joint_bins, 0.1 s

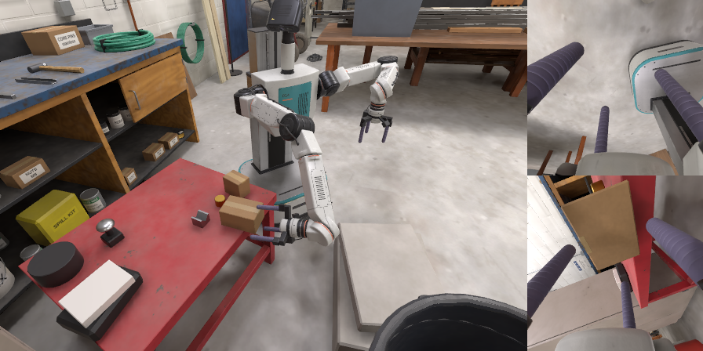R joints 97 -9 -24 54 21 -130 65, 568 -432 45, -73 -65 -21, -20 49 -85, 116. L joints 145 82 42 141 64 109 -159, 378 301 116, 0 0 -100, 0 -100 0, 116. Torso joints 359. Camera 1198 -710 804, -72 35 -61, 46 89 -4

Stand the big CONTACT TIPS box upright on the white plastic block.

130 128 128 133 124 134 125 255 128 128 128 128 128 128 128 255 128
